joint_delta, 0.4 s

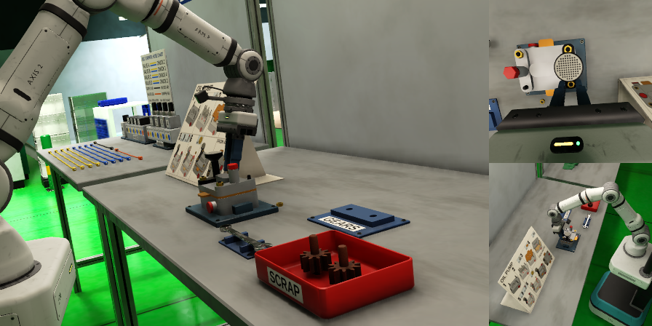R joints -26 35 89 3 72 10, 526 245 88, -27 -7 -96, -25 97 0, 20. Torso joints 442. Camera 355 -971 301, 16 97 -17, 97 -18 -13

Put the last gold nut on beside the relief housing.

R505489496494506499500
